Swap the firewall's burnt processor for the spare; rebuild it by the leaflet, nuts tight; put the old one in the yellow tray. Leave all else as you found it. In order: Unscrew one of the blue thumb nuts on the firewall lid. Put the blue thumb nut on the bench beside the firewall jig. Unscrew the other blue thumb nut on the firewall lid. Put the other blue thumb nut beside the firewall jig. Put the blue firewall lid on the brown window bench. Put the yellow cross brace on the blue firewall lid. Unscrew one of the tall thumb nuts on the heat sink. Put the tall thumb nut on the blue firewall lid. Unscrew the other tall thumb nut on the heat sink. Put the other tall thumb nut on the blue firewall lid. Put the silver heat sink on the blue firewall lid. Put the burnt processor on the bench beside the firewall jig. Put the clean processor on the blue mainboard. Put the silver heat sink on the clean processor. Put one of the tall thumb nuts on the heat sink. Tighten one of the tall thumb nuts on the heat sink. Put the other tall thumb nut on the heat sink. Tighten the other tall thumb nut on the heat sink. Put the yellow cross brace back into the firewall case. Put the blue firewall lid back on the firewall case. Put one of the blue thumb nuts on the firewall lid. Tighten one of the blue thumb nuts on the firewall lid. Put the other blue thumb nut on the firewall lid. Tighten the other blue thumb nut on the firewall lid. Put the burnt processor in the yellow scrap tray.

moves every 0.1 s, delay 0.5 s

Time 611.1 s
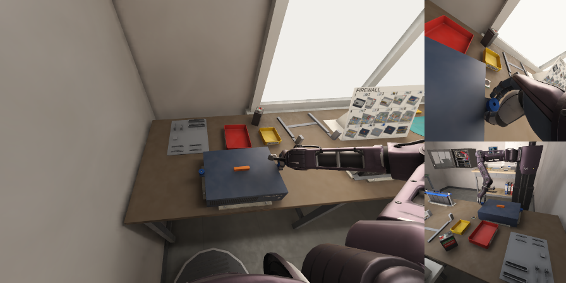C548 R578640338500600499522501598028t512519605i520559605m505560605r492534553l481534548e609554276 E488548

Rl501499501
R499500500
hold
Rt500503500i500497500m500498500
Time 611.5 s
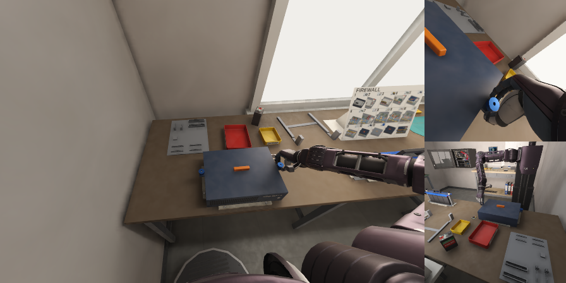C548 R578640338499600500473500596028t512519605i520559605m505560605r492534555l481534549e611556270 E488548

Rt500505500i500495500m500495500
R499500499t500505500i500494500
Rt500501500i500494500m500495500
R499500500500501500500t500499500i500499500m500495500
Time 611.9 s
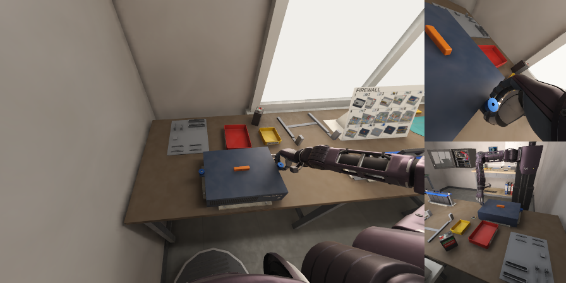C548 R578640338500600500471500596028t512519605i520559605m505560605r492534556l482533550e611556270 E488548

Rt500503499i499497499m500499500
R499500499500501500500t501511498i499495499m500499499r500500499l500500499e500503497
R499501498500511500500t501514497i499494498m500497498r500500497l500500498
R499501499500526499500t502512497l501500498
